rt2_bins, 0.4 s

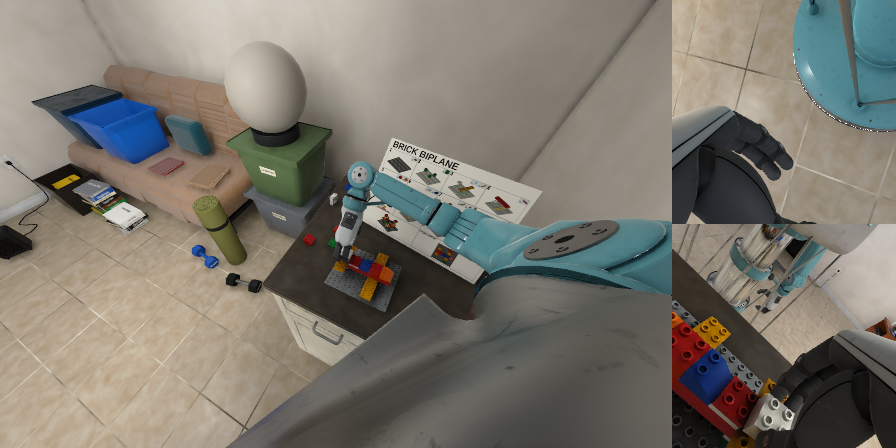R 374 -277 995, 4 2 -100, -48 88 0, 25, tips 14 27 124, 22 66 125, 4 68 125. L -75 280 593, -69 6 -72, -73 -3 69, 52, tips 15 -13 124, 21 -80 125, 4 -80 125. Base. Head -34 49. Camera 89 -44 1534, 54 -37 -75, -57 -82 0

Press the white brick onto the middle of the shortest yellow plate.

0 127 128 128 128 128 113 227 129 128 129 128 128 128 128 129 128 128 128 128 128 128 128 117 128 128 128 128 128 128 128 128 128 128 128 128 128 128
